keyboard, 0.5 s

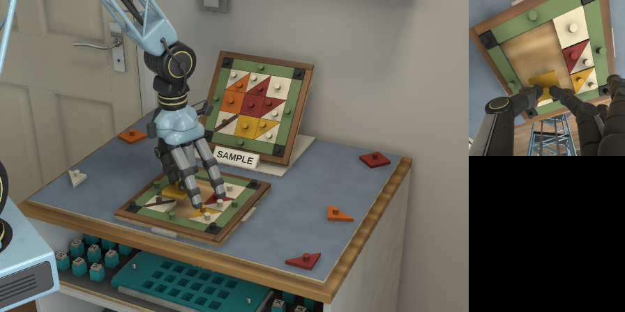R -138 780 1379, 1 100 1, 63 0 -78, 10, tips 0 -19 176, 30 108 169, 0 14 178, -30 108 169. Base. Camera 864, -1 47 88, 100 2 0

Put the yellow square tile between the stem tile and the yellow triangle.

> d7 f1 s32 q1 x10
